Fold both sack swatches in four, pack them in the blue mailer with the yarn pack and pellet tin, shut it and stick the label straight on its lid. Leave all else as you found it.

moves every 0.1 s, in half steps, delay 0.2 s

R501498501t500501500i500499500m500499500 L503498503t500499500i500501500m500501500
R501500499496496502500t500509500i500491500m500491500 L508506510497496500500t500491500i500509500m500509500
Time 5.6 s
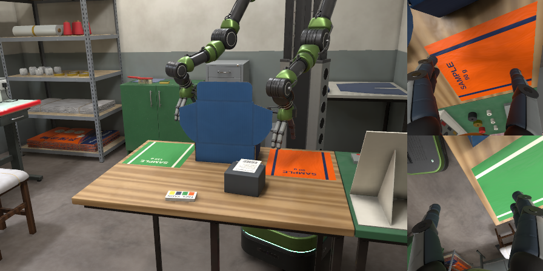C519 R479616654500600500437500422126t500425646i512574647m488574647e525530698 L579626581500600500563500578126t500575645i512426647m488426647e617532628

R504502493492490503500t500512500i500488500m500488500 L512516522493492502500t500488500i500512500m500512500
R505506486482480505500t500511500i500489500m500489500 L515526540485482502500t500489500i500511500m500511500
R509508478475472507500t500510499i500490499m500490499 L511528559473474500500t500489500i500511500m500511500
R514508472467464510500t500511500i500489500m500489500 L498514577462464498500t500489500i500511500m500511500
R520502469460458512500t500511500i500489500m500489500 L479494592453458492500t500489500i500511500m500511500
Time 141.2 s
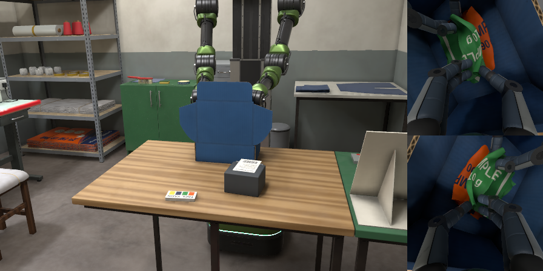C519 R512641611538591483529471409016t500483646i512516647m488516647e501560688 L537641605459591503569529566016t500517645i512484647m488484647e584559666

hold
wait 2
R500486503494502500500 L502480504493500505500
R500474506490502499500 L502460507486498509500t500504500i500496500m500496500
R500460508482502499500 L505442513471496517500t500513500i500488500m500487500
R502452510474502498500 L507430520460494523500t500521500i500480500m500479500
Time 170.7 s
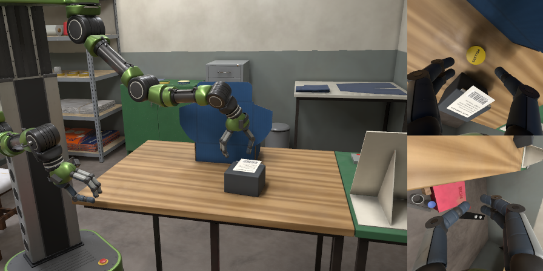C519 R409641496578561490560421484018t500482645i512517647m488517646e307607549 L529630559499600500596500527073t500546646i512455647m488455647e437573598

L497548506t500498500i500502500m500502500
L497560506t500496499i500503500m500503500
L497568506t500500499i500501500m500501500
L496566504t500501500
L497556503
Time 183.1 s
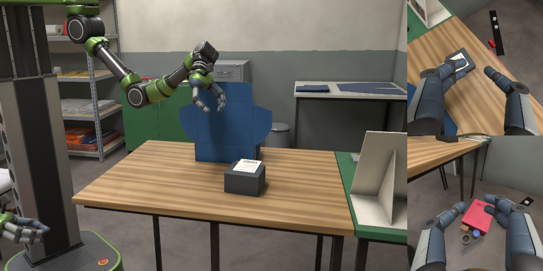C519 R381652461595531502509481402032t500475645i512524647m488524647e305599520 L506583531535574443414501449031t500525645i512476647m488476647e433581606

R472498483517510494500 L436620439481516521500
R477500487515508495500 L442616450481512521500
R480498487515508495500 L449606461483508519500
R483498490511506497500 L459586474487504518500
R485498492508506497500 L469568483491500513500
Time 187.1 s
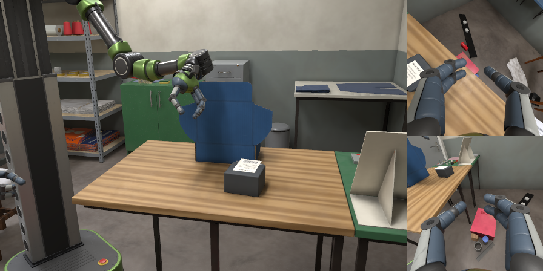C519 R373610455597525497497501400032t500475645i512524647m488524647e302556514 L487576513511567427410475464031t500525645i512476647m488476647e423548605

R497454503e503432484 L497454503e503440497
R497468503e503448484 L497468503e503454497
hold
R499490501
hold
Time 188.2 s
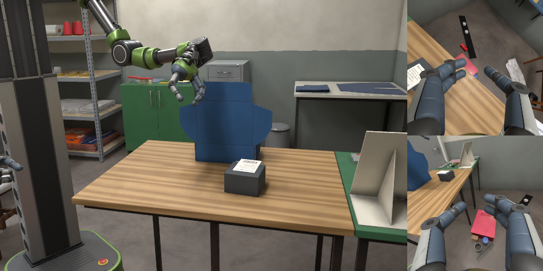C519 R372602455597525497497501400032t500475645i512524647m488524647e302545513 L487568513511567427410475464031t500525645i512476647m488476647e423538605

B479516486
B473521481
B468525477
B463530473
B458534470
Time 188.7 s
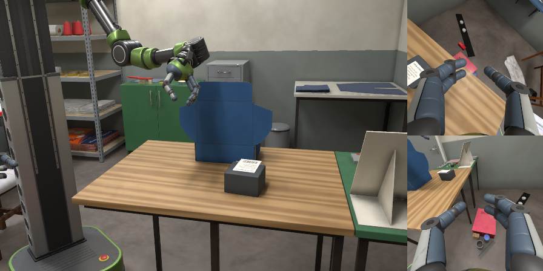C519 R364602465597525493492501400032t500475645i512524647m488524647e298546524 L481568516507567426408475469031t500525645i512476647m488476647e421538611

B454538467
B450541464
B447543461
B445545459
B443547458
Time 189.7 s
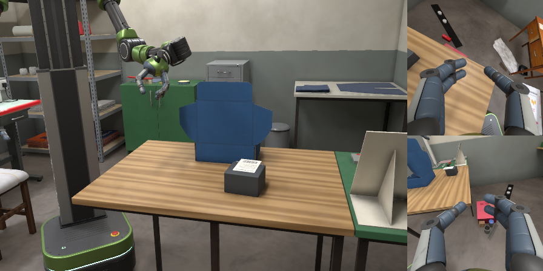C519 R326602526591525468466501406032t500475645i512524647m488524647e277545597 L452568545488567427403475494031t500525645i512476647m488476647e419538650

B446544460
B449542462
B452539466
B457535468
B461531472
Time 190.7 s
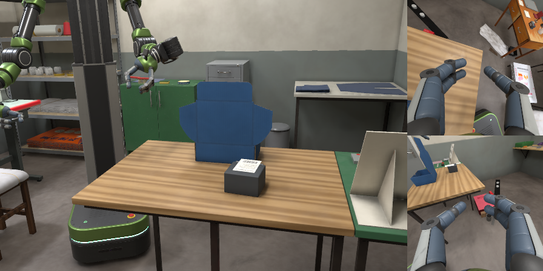C519 R306602587581525447445501417032t500475645i512524647m488524647e277545672 L434568576471567432405475517031t500525645i512476647m488476647e427538687

hold
B500503499
B501507498
B501514496
B501520494
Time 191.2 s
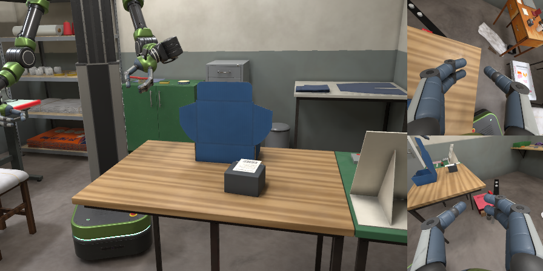C519 R306602590580525446444501417032t500475645i512524647m488524647e278545676 L433568577470567432405476518031t500525645i512476647m488476647e429538689

B501525493
B501530492
B501535491
B502540489
B502544488
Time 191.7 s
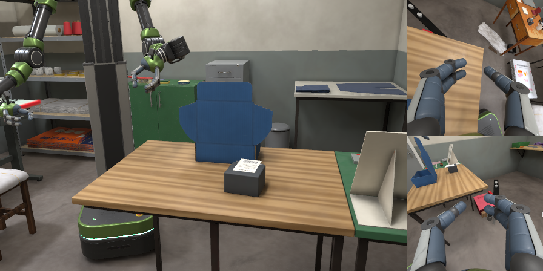C519 R315602594579525444442501419032t500475645i512524647m488524647e289545680 L442568577468567433405475521031t500525645i512476647m488476647e441538690

B502548486
B502552485
L504498504 B503557484
B503561484
B503564483
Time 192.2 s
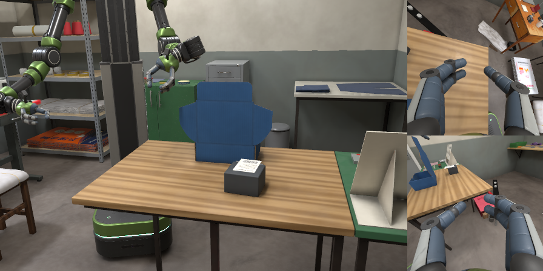C519 R330602598576525440438501421032t500475645i512524647m488524647e306545685 L456568576465567435406476525031t500525645i512476647m488476647e457538688

R504498501 B504566482
B504569481
B504572480
B504574479
B504575479
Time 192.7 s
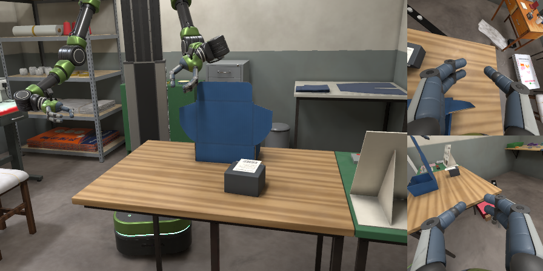C519 R357602604572525435433501426032t500475645i512524647m488524647e341545693 L481568573460567437408475531031t500525645i512476647m488476647e492538685

B504576479
B504576479
B505577478
B505577479
B504577479
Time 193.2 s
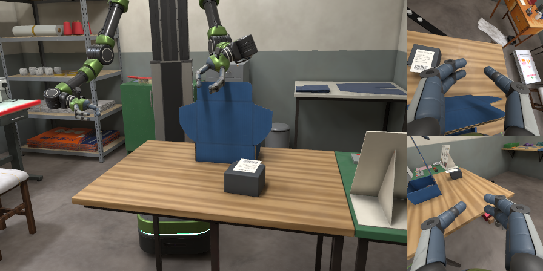C519 R384602608567525430427501431032t500475645i512524647m488524647e375545698 L506568568456567440411475538031t500525645i512476647m488476647e525538678

B504575479
B504574479
B504573480
B504571481
B504568481
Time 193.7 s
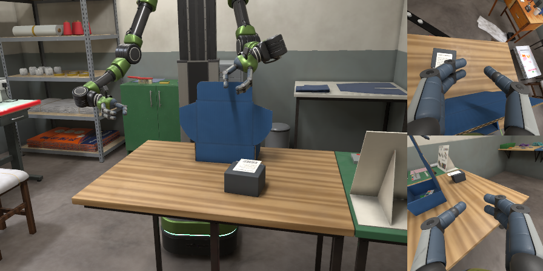C519 R412602610561525425422501437032t500475645i512524647m488524647e409545700 L530568561451567444414475545031t500525645i512476647m488476647e558538670

B503565482
B503562482
B503559484
B503555485
B502551486
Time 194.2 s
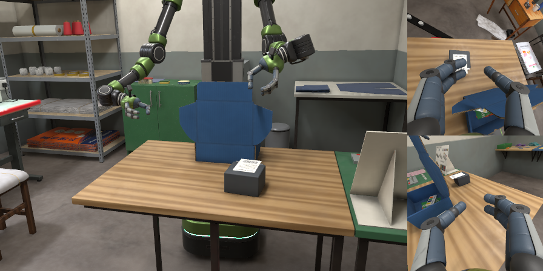C519 R433602610557525422419501442032t500475645i512524647m488524647e433545701 L548568554448567447417475550031t500525645i512476647m488476647e580538662

B502546487
B502542488
B502537490
B502533491
B501527492
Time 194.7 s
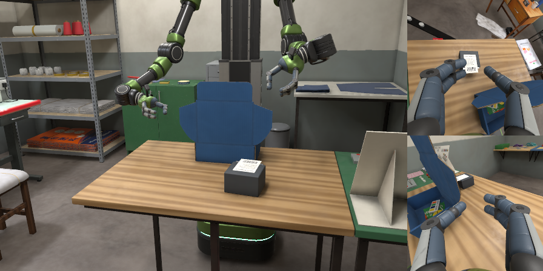C519 R452602609553525419416501446032t500475645i512524647m488524647e459545699 L564568547446567450420475554031t500525645i512476647m488476647e603538653

B501522494
B500516495
B501511497
B500505498
hold
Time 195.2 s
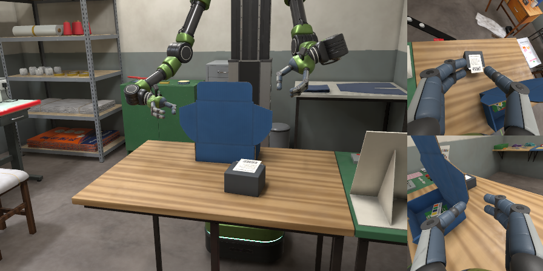C519 R460602608551525418415501448032t500475645i512524647m488524647e469545699 L571568544444567451421475556031t500525645i512476647m488476647e612538649

hold
hold
hold
hold
R496498499 L509512514496506502500
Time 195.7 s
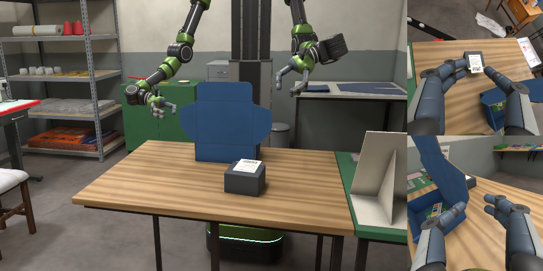C519 R459602609551525418415501448032t500475645i512524647m488524647e469545699 L570568544445567451421475556031t500525645i512476647m488476647e612538649

R486498498 L515528528489512503500
R473496494500502500500 L522550550480520507500
R470496494 L529566567472526510500
R491496489 L534580588465532512500
R519498485 L539588600460534512500
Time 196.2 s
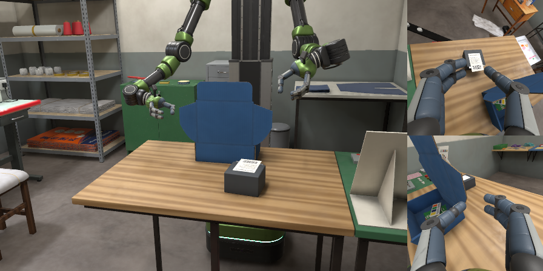C519 R457602608551525417415501448032t500475645i512524647m488524647e467544697 L572572548440563450425478562031t500525645i512476647m488476647e613539651

R543500480 L539596606457536509500
R551502479 L532600602455534511500
R547502481 L511600586458528513500
R542502484 L489594568463522520500
R533500487 L474578547471514523500
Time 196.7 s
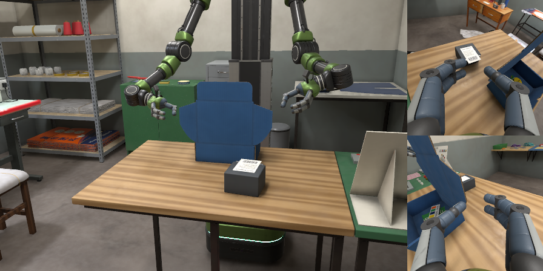C519 R462602604550525417414501448032t500475645i512524647m488524647e469544695 L579592568424543451443494582031t500525645i512476647m488476647e617547664

R526500489 L472560531480506522500
R517500494 L478536518488502516500
hold
hold
hold
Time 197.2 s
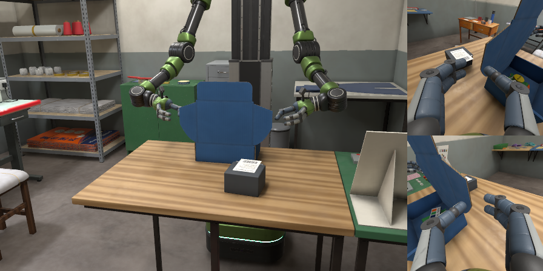C519 R466603601550525417414501448032t500475645i512524647m488524647e471545695 L574603574417525450449499586031t500525645i512476647m488476647e617545661

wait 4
L499498501
hold
hold
R510500495 L490500499
R516502488 L480504495
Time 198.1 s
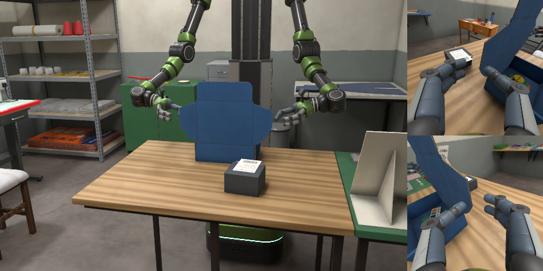C519 R467603601550525417414501448032t500475645i512524647m488524647e471545695 L574603574417525450449499586031t500525645i512476647m488476647e617545661

R526504478 L467506492
R531506474 L460506491
R539504478 L455504497
R542502484 L456502503
R541498491 L461498510
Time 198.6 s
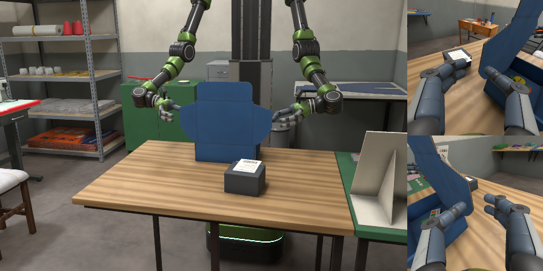C519 R470604598550525417414501448032t500475645i512524647m488524647e472544693 L569604573417525450449499586031t500525645i512476647m488476647e615544658

R535496497t500504500i500495500m500496500 L469496513t500496500i500504500m500505500
R524496500t500505500m500495500 L479496511t500495500i500505500m500506500
Ri500495500 Li500505500
Rt500505500i500494500m500495500 Lt500495500i500505500m500506500
Rt500505500i500495500m500495500 Lt500495500i500505500m500506500
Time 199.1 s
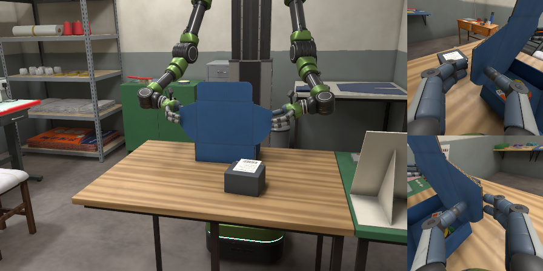C519 R477604596550525417414501448025t500478645i512520647m488521647e476546694 L562604574417525450449499586024t500521645i512479647m488480647e613545660

Rt500505500i500494500m500495500 Lt500495500i500505500m500506500
Rt500505500i500494500m500495500 L500498503t500495500i500505500m500506500
Rt500505500i500494500m500495500 Lt500495500i500505500m500506500
Rt500505500i500494500m500495500 Lt500495500i500505500m500506499
Rt500505500i500494500m500499500 Lt500501500i500505500m500501499
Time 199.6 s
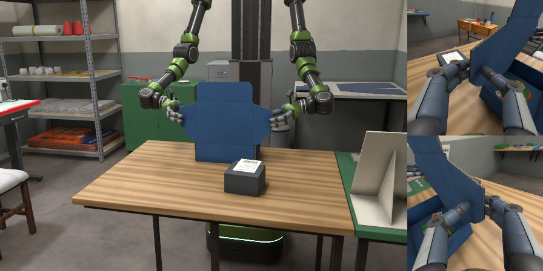C519 R477604596550525417414501448012t500484645i512514647m488515647e476546694 L562604574417525450449499586012t500515645i512485647m488487647e613546660

Rt500499500i500494500 Lt500501500i500505500
Rt500503499i500498499m500496499 Li500505500
Rt500508496i500495497m500491497 Lt500499500i500503500m500502500
Rt500513494i500493495m500488495 L500498503t500494498i500503498m500505498
Rt500513494i500492496 Lt500489496i500505497m500509497
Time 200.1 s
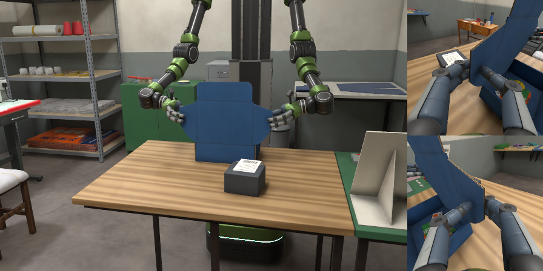C519 R477604596550525417414501448006t500487646i512507647m488513647e476546694 L562604574417525451449499586008t500515646i512492647m488488647e613545660

Lt500486494i500508495m500511495
Li500508496
Li500508496m500510496
hold
hold
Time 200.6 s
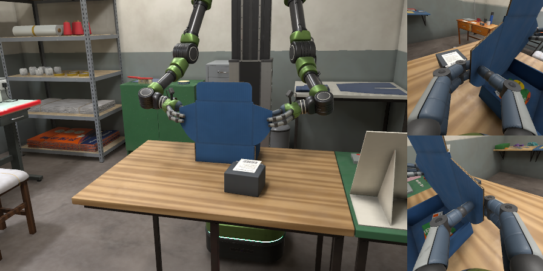C519 R477604596551525417415501448001t500490644i512507646m488510646e476546694 L562604574417525451449499586002t500512645i512494646m488490646e613546660

L502498504
R500498506 L502498507
R502498510 L503498511
R503498514 L503498514
R507498520500504500500 L504498520500498500500
R513498525500510503500 L501498528500490500500
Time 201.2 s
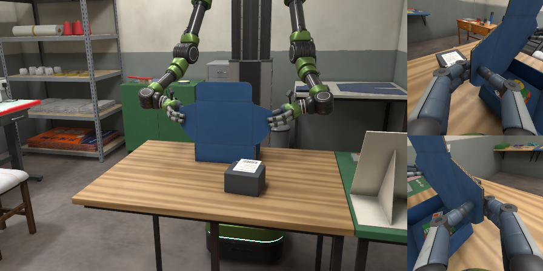C519 R477604596551525417415501448001t500490644i512506646m488510646e477546695 L562604575417525451449499586001t500511644i512494645m488491646e613546662

R521500533500520503500 L498498541500482500500
R537500542500532503500 L489500557499470499500
R552498550501540501500 L479498568499460499500
R562498545501548501500t500508497i500491496m500489496 L468496568500452497500t500492497i500508497m500511495
R564496537504550501500t500505498i500490495m500487495 L459496563503448497500t500495498i500510496m500513495
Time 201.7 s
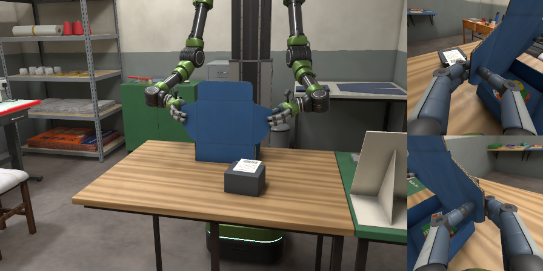C519 R481604602538526412408500460000t500494643i512507646m488512646e488554710 L561605582424526441438500579000t500508643i512494646m488489647e611554680

R565496524504552501500 L456496552504446496500
R560498514507552501500t500505498i500488495m500491497 L454496542507446495500i500511495m500510496
R558498507507552501500 L452498532507448495500m500507497
R557500503506552500500 L452500529506448497500
R556510513497548500500t500508497m500495498 L459508536496452502500
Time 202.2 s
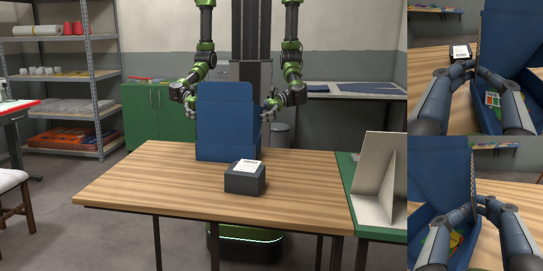C519 R492604606507530405400499493000t500492644i512508646m488508645e502558733 L554604591450531419415500553000t500509644i512494646m488494645e610558706

R552524529486542501500 L470522548487458505500
R542548549475530504500 L487546561475472507500
R531570564467518510500 L503568568466484507500t500491497m500505498
R515586567464508513500i500489495m500496498 L517584564462492506500
R504592561465502514500 L525590553463498505500t500490495i500508497m500502499
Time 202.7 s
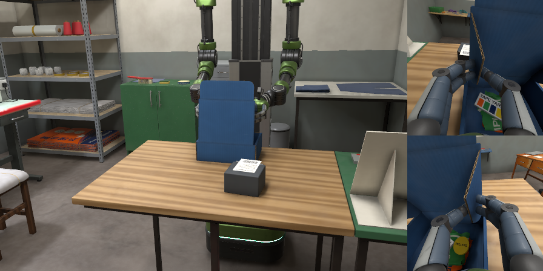C519 R500608611482521404402500519000t500491645i512508646m488506645e504557744 L549609599470521407405501530000t500511645i512493645m488495645e614557715

R495582544472500513500 L526578534468500503500
R491566527479498511500t500507497i500491497m500498500 L521562519475500501500i500510497
R492542515488500508500t500502499i500497499m500499500 L513538509
Rt500499500i500501500m500500499 Lt500491496i500512496m500503499
Rt500497500i500503500m500501499 L502508504496500499500
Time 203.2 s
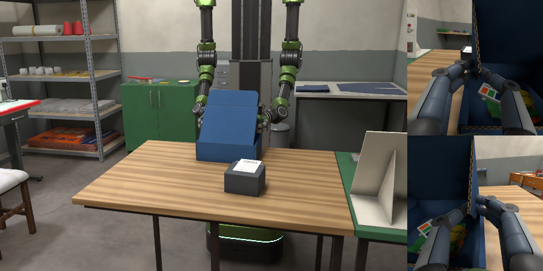C519 R500621620480501402402496520000t500491645i512508646m488507646e503558737 L554622606471501404404504529000t500510644i512493646m488494645e610558708

R500504503t500496500i500504500m500503499
Rt500495500i500504500m500504500
Rt500495501i500505501m500506501
Ri500505500m500506501 L499500501
Rt500496500i500504500m500507501
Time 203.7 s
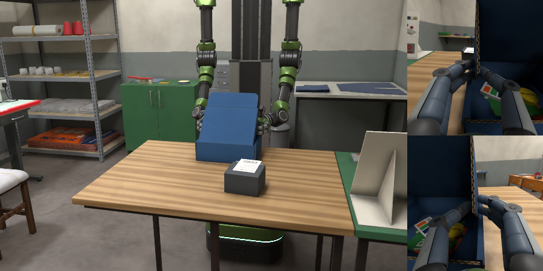C519 R499623620480500402402495520010t500486645i512513646m488513645e503558735 L554623606471499404404504529000t500510644i512493646m488494645e610558707

R502500507i500502500m500504501
R503498514t500498500m500501500
R507498531m500499500
R509496549t500495500i500505500m500504500
R519494574499496501500t500487500i500513500m500512500
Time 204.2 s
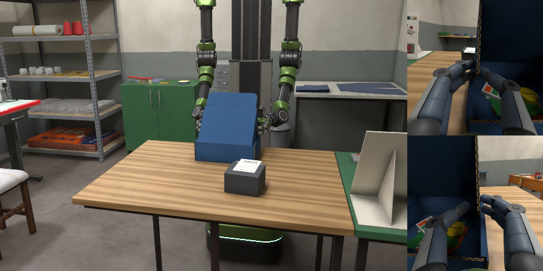C519 R500623621480500402402495520018t500482645i512517646m488518646e503558737 L554623606471500404404505529000t500510644i512494646m488494645e610558707

R530488595499492501500i500512500
R553476605499482501500
R576462604499472501500
R594446596497462503500
R605436587497454503500
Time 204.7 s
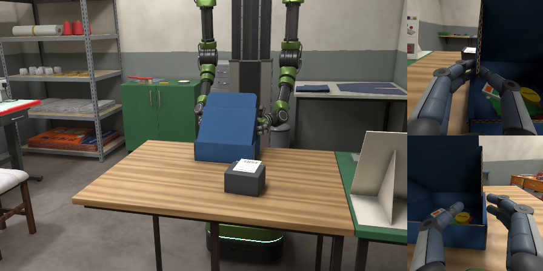C519 R505621636485500401401495515042t500470645i512529646m488529647e505556749 L554623606471500404404505529000t500510644i512494646m488494645e610558707

R608428577500448506500
R611420568502444510500
R612414561506440517500
R610408551510438525500
R601404532513440536500
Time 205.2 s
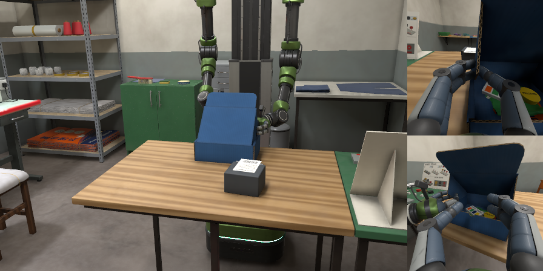C519 R528606652520501402402490480043t500469645i512530646m488530646e505549770 L554623606471500404404505529000t500510644i512494646m488494645e610558707

R585400510515444549500
R563396479514456562500
R539394449509470570500
R516394417505488575500
R499398397499504575500
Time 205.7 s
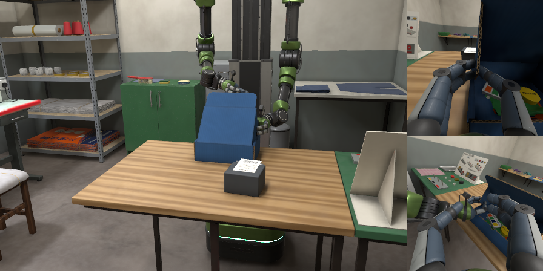C519 R545588654549522415423466447043t500469645i512530646m488530646e500547775 L554623606471500404404505529000t500510644i512494646m488494645e610558707

R489406382495516574500
R484420378492524574500
R483442382494528575500
R485466392498528577500
R487488407504528576500
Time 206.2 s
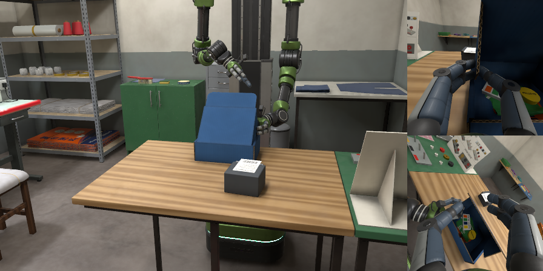C519 R544572633528540413445432452043t500469645i512530646m488530646e496555754 L554623606471500404404505529000t500510644i512494646m488494645e610558707

R491504424508526575500
R493512442510522569500
R495512461513520560500
R497508473512516549500
R498506485509512538500
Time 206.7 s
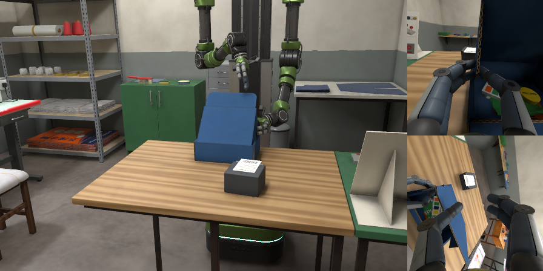C519 R541572618492548413476414454043t500469645i512530646m488530646e503558731 L554623606471500404404505529000t500510644i512494646m488494645e610558707

R500502492507508525500
hold
hold
R500500503
hold
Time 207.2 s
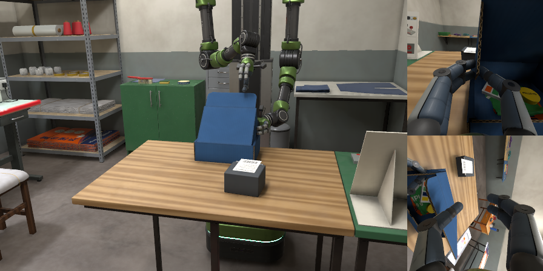C519 R541573615479550416488413452043t500469645i512530646m488530646e507557723 L554623606471500404404505529000t500510644i512494646m488494645e610558707

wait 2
R499510510504500498500t500496500i500504500m500504500 Lt500490496i500512494
R498522517508502497500 Lt500490495m500505498
R500536530514502497500m500504500 Lt500489495i500513494
R506546538515502495500
R508556539517500496500
